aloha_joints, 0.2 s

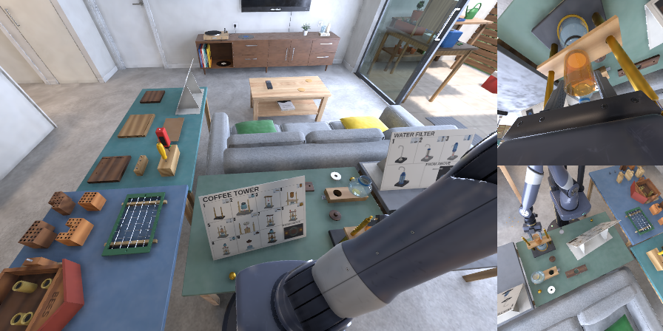R joints 71 32 112 45 29 -95, 261 -346 208, 40 -11 -91, 25 97 -1, 55. Torso joints 542. Base. Camera 18 146 845, 66 -5 -75, -8 -100 0
[1.236, 0.559, 1.957, 0.787, 0.505, -1.660, 0.50, 0.542, 0.000, 0.000, 0.000]

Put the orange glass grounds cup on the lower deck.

[1.236, 0.585, 1.958, 0.825, 0.485, -1.703, 0.41, 0.542, 0.000, 0.000, 0.000]
